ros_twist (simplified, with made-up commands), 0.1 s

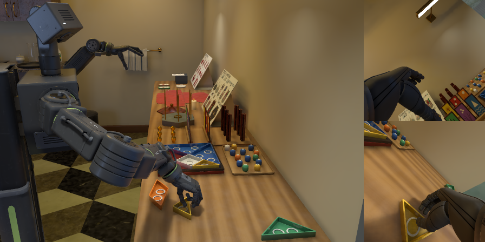R 434 -271 27, 1 -1 -100, 97 -25 1, 14, tips 12 26 104, 20 53 105, 5 52 105, -9 33 55, -18 33 50. L 397 430 397, 61 -22 -76, -72 26 -64, 81, tips 13 10 103, 18 -89 104, 3 -90 105, -11 -90 102, -24 -88 86. Base. Camera 130 -1138 606, 29 90 -31, 95 -31 0

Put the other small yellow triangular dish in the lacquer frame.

right_twist: {linear: {x: -0.003, y: -0.003, z: -0.012}, angular: {x: 0.00, y: 0.00, z: 0.00}}
right_gripper: {position: 0.014}
right_thumb: {thumb_x: 0.000, thumb_y: 0.000, thumb_z: 0.000}
right_index: {index_x: 0.000, index_y: 0.000, index_z: 0.000}
right_middle: {middle_x: 0.000, middle_y: 0.000, middle_z: 0.000}
right_ring: {ring_x: 0.000, ring_y: 0.000, ring_z: 0.000}
right_little: {little_x: 0.000, little_y: 0.000, little_z: 0.000}
left_twist: {linear: {x: 0.000, y: 0.000, z: 0.000}, angular: {x: 0.00, y: 0.00, z: 0.00}}
left_gripper: {position: 0.081}
left_thumb: {thumb_x: 0.000, thumb_y: 0.000, thumb_z: 0.000}
left_index: {index_x: 0.000, index_y: 0.000, index_z: 0.000}
left_middle: {middle_x: 0.000, middle_y: 0.000, middle_z: 0.000}
left_ring: {ring_x: 0.000, ring_y: 0.000, ring_z: 0.000}
left_little: {little_x: 0.000, little_y: 0.000, little_z: 0.000}
cmd_vel: {linear: {x: 0.000, y: 0.000}, angular: {z: 0.00}}
